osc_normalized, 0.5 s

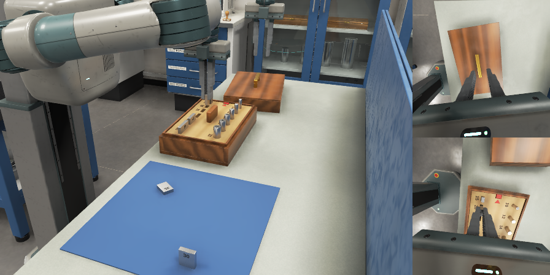R 429 110 91, 0 0 -100, 100 -2 0, 8. L 531 403 164, 0 0 -100, 99 11 0, 32. Base. Camera 788 -891 484, -30 84 -45, 94 34 0

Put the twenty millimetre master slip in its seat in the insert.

[0.005, 0.003, -0.033, 0.000, 0.000, 0.000, 1.00, 0.000, 0.000, 0.000, 0.000, 0.000, 0.000, 0.50, 0.000, 0.000, 0.000]
